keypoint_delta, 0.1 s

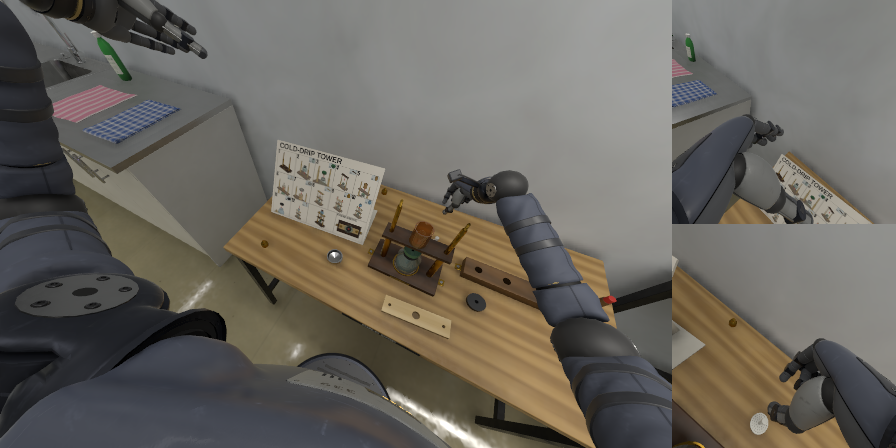R 347 531 470, -18 98 5, 25 0 97, 16, tips 15 24 124, 15 68 125, 6 43 74, -10 40 66, -22 39 60. L -243 118 476, 67 64 38, 49 0 -87, 96, tips 15 12 123, 21 -106 124, 4 -106 125, -13 -107 122, -28 -104 102. Base. Camera 1452, 0 80 60, 100 0 0

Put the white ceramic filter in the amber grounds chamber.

R507533504519503487509503498t500501500i500500500m499500500l501500500 L500500500 B500500500
